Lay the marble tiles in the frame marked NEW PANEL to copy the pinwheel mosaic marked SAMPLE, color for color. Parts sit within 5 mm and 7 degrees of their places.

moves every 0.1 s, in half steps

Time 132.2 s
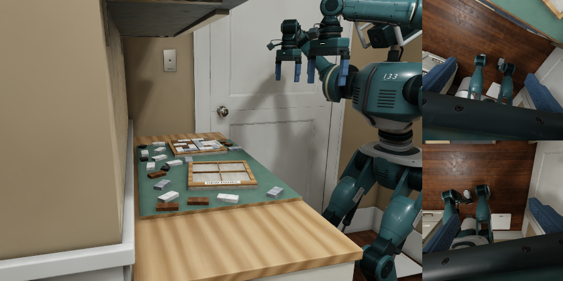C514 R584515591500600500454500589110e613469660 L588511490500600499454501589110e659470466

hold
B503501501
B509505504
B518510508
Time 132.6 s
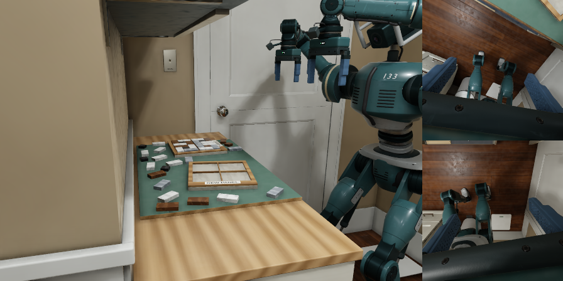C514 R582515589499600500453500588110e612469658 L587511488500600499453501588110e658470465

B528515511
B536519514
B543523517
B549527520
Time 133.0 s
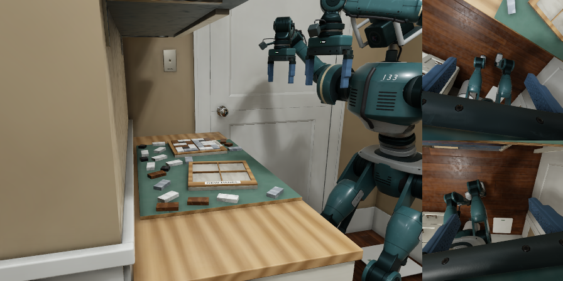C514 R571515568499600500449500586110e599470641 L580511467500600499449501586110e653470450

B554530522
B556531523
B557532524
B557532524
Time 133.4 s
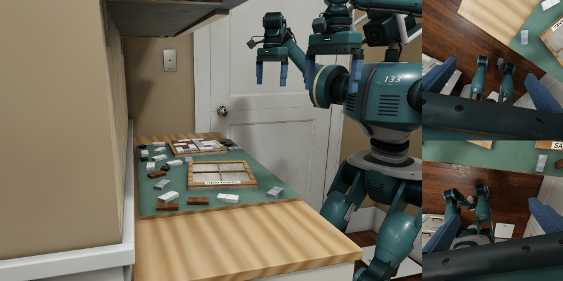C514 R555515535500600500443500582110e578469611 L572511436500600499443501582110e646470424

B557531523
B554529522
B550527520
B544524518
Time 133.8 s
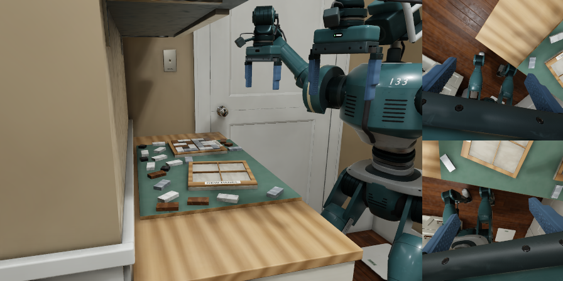C514 R543515504500600500438500578110e560469580 L566512406500600499438500578110e641470399

B536520515
B529516512
B521511508
B512506505
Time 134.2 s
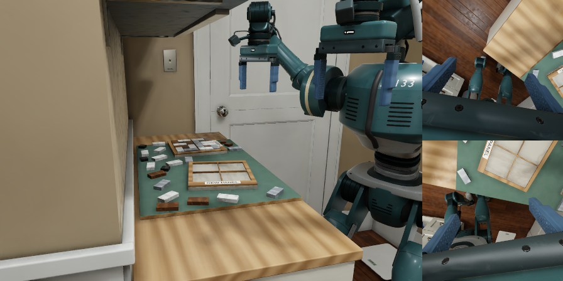C514 R537515489500600500435500576110e551469563 L564512391500600499435500576110e639470385

hold
hold
hold
hold
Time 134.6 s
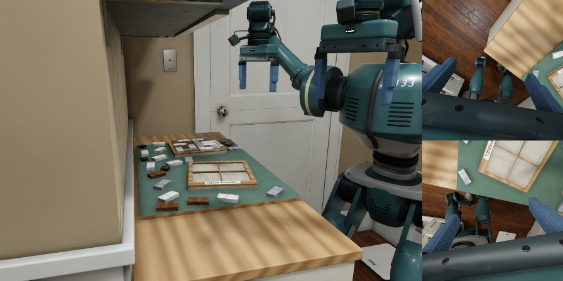C514 R538515489500600500435500576110e551469562 L564511391500600499435501576110e639470384

hold
hold
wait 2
R498502502500502500500
R493502509498504500500
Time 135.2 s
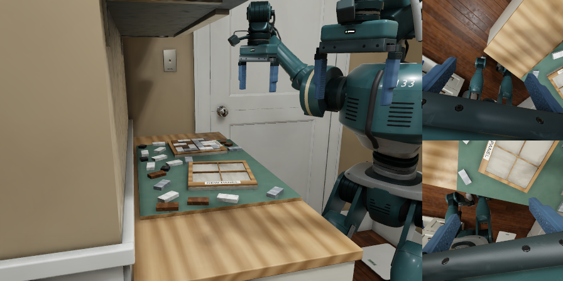C514 R537515489500600500436500577110e551470562 L564511391500600499435501576110e638470384

R489504515496506500500
R483508519496510498500e505514520
R480512523496512498500e508516524
R478516530494514498500e504526532
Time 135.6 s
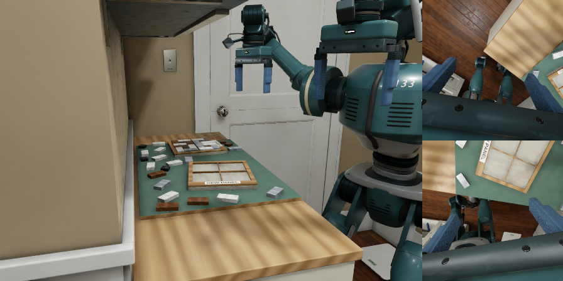C514 R534516493500600497441503581110e551473566 L564511391500600499435501576110e638470384

R476520534492516499500e503534536
R474526536492518497500e503540538
R476534534492518495500e501548536
R476540532491516493500e497556536
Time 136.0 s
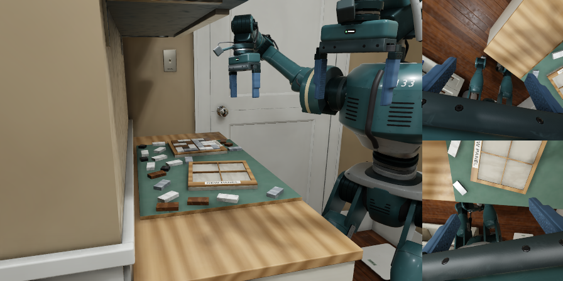C514 R528522500502599490452510587110e552482575 L564511391500600499435501576110e639470384

R480546527491516491500e494560532
R483554521491514491500e492564529
R489560513491512491500
R494564500491508489500
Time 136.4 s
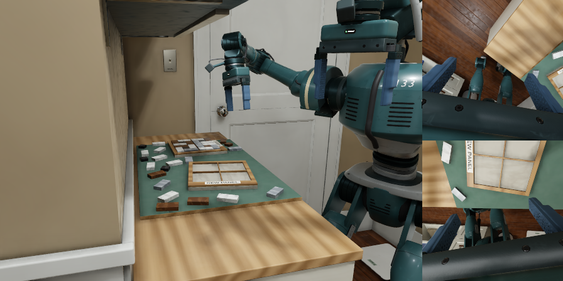C514 R524534505508598482463520591110e549497581 L564511391500600499435501576110e639470384

R501566488491504489500e476576504
R506568477493500488500e470582496
R514568465493494488500e463578485
R519562455495492490500
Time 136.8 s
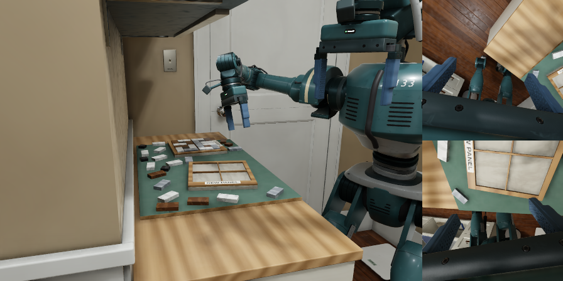C514 R525549500518595476465529589110e543514581 L564511391500600499435501576110e639470384

R524558446498488494500e457564465
R530556440500484496500e457556455 Le500498500
R534548435500482498500e456546449
R538540437502480500500e456532441
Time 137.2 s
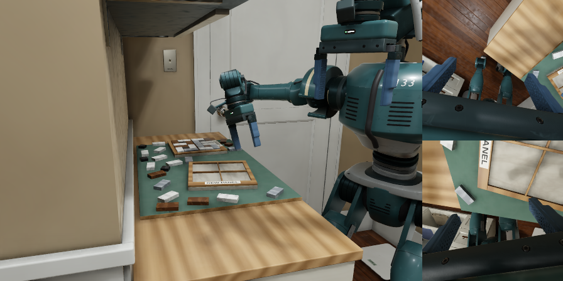C514 R531561487523595477457531585110e534527571 L564511391500600499435501576110e639470384

R540536439504478504500e458526441
R540530443505476508500e459514437
R541528449505476510500e463502436
R537524455505476512500e468496438
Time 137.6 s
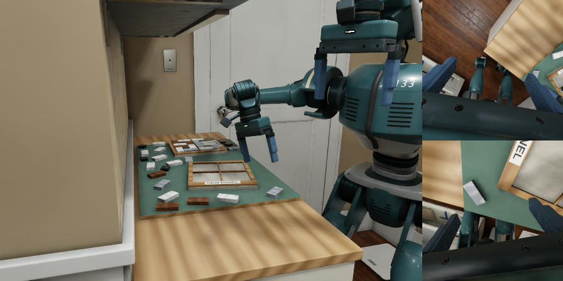C514 R540568475522596485441525577110e525530556 L564511391500600499435501576110e638470384

R533522462507478514500e471492434
R528518468507480514500e476486442
R522516474507480514500e480482445
R519514479507482514500e483480453
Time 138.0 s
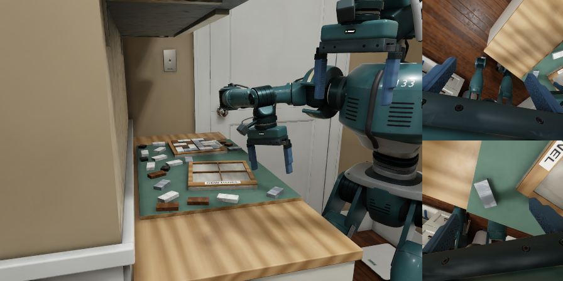C514 R547572467513599494427514567110e520527543 L564511391500600499435501576110e639470384

R515512483505484514500e487476459
R511510489505488514500e491482463
R507508491505490512500e494484466
R504506494505492510500e494486476
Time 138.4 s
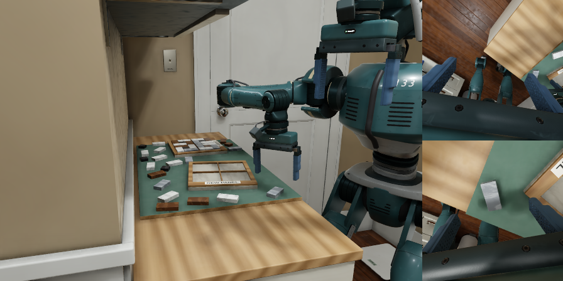C514 R549575464504600499420504560110e518523534 L564511391500600499435501576110e639470384

R502504496503494508500
Re499492490
hold
hold
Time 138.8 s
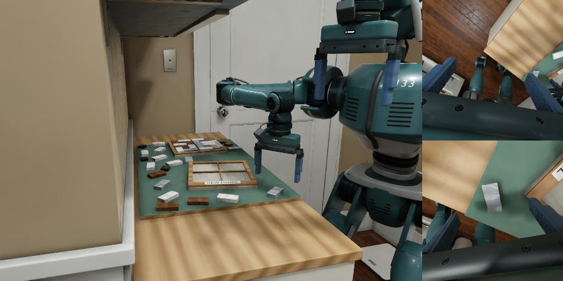C514 R549575464500600500418500558110e517521531 L564512391500600499435501576110e639470384

hold
hold
R500506500500500500460
R498514498500500500460
R496522496502502500460
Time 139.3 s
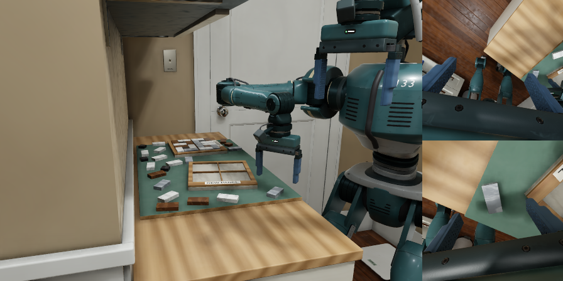C514 R549577464500600500418500558097e517522531 L564511391500600499435501576110e639470384

R496526498502504500460
R498528498500502502460
R498528498500502502466
R500526500
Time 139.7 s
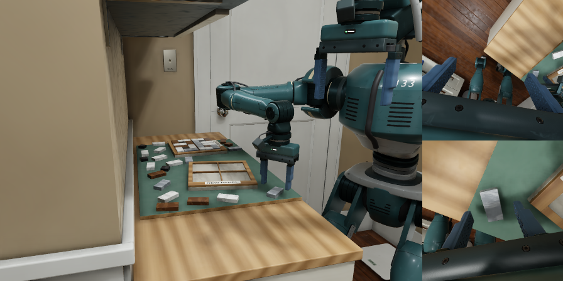C514 R549583463499600501420499559061e517525530 L564511391500600499435501576110e639470384

R500520500
R500512500
R500508500
hold
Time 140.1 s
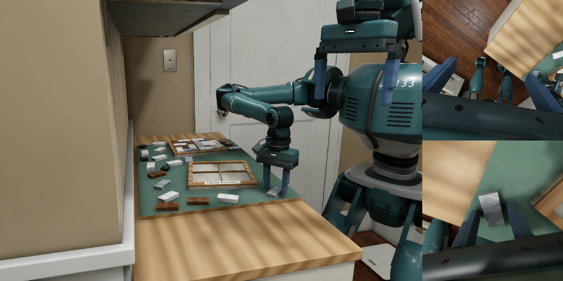C514 R549586463499600501420499560045e517526530 L564511391500600499435501576110e639470384

hold
hold
R500500500500500500479
hold
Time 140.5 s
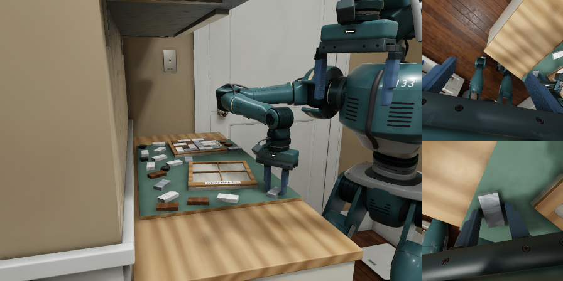C514 R548586463499600501420499560035e517526530 L564511391500600499435501576110e639470384

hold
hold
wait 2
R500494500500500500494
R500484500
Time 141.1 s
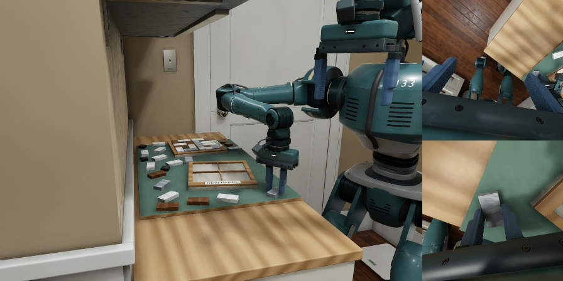C514 R548586463499600501420499560028e517526530 L564511391500600499435501576110e639470384

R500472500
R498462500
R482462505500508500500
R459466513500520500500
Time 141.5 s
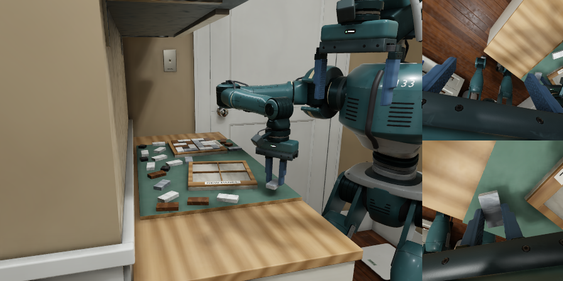C514 R547578464499600501421499561028e517523532 L564511391500600499435501576110e639470384

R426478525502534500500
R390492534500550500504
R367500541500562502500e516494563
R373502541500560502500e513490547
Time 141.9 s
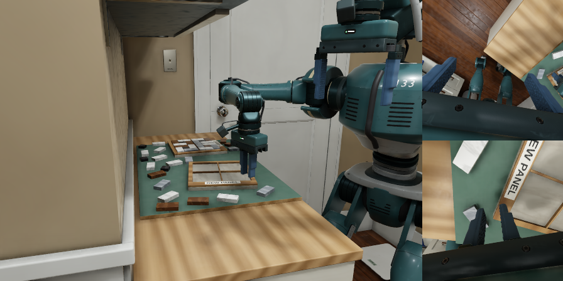C514 R525575470500600501448499585023e520521544 L564511391500600499435501576110e639470384

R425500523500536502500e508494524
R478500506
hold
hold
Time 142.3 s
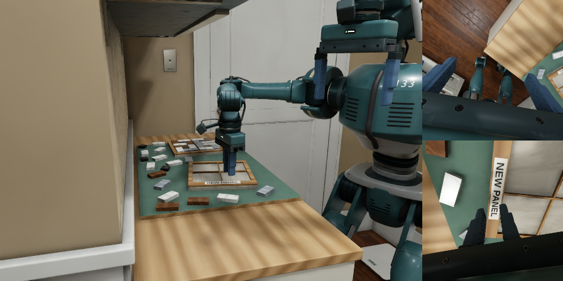C514 R515575473500600501462499592023e521521547 L564511391500600499435501576110e638470384

hold
R506500498500496500515
R516498495500492500500
R539498487500480500500
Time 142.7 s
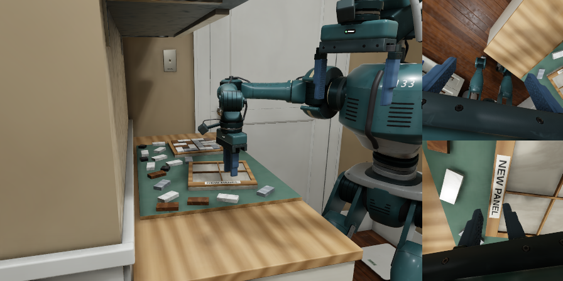C514 R517575473500600501459499591037e521521547 L564511391500600499435501576110e638470384

R563498482500468498500
R581504476500460498500
R586510472500456500500
R576516475500460500500
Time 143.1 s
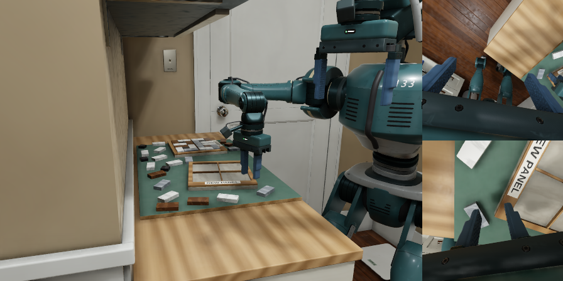C514 R533576468500600501435499576038e519521541 L564511391500600499435501576110e638470384

R559520482500468498500
R535518489500482498500
R514512495
R504506500500498500500
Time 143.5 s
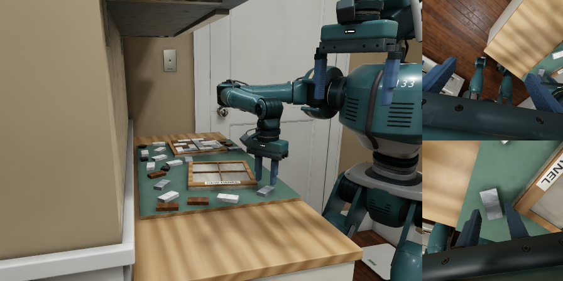C514 R542580465500600501424499565038e518523535 L564511391500600499435501576110e638470384

hold
hold
hold
R500504500498500500500
R500508500
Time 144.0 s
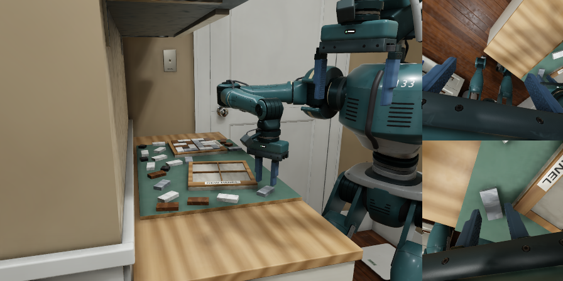C514 R542580465500600501424499564038e518524536 L564511391500600499435501576110e638470384

R502514500
R500518500
R500518500498498500500
R500518500
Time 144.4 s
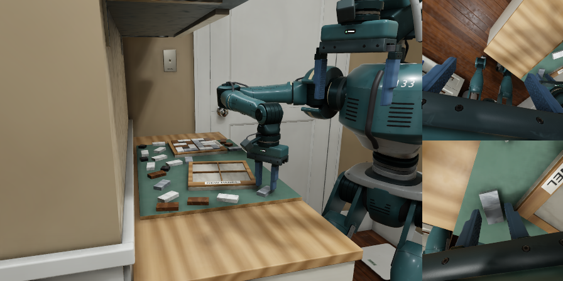C514 R542584465500600500423500564038e518525536 L564511391500600499435501576110e638470384

R500516500500500500500
R500510500
hold
hold
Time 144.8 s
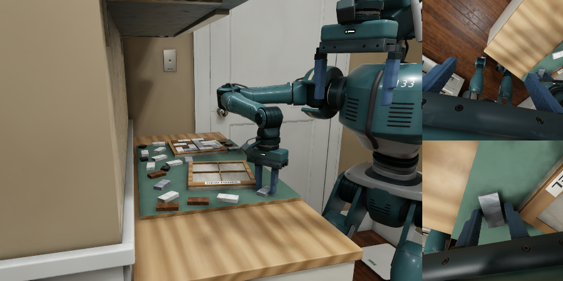C514 R542586465500600500423500564038e518526536 L564511391500600499435501576110e638470384

hold
R500500500500500500485
hold
hold
hold
